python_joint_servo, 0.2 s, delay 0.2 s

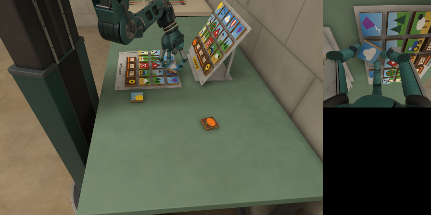R joints -76 3 89 -35 -92 -92, 208 296 873, -8 2 -100, -97 25 8, 42, tips 0 -52 154, 15 9 151, -16 9 152. Torso joints 835. Base. Camera 338 -499 1378, -14 71 -69, 98 21 1
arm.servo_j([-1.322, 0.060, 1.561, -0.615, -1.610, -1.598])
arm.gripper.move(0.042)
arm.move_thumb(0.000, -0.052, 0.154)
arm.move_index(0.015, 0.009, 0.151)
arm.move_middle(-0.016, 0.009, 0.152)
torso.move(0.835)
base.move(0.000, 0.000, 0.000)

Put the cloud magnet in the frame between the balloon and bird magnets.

arm.servo_j([-1.378, 0.143, 1.436, -0.523, -1.380, -1.975])
arm.gripper.move(0.027)
arm.move_thumb(0.000, -0.047, 0.154)
arm.move_index(0.014, 0.008, 0.152)
arm.move_middle(-0.015, 0.008, 0.152)
